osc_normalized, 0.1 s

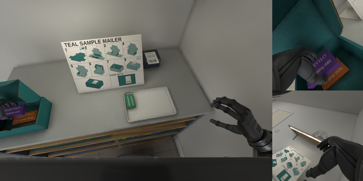R 266 -251 285, 61 67 -44, 34 28 90, 71, tips 12 -3 104, 18 80 105, 3 81 105, -11 81 102, -23 81 89. L 352 604 100, 0 -1 -100, -98 -19 0, 51, tips 13 -6 104, 17 -69 105, 3 -69 105, -10 -69 102, -23 -66 92. Base. Head 0 57. Camera 121 2 647, 54 0 -84, 0 -100 0

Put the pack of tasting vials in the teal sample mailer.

[0.000, 0.000, 0.000, 0.000, 0.000, 0.000, -0.75, 0.000, 0.000, 0.000, 0.000, 0.000, 0.000, 0.000, 0.000, 0.000, 0.000, 0.000, 0.000, 0.000, 0.000, 0.000, -0.002, 0.000, -0.074, 0.000, 0.000, 0.000, 0.11, 0.000, 0.000, 0.000, 0.000, 0.000, 0.000, 0.000, 0.000, 0.000, 0.000, 0.000, 0.000, 0.000, 0.000, 0.000, 0.000, 0.000, 0.000, 0.000, 0.000]
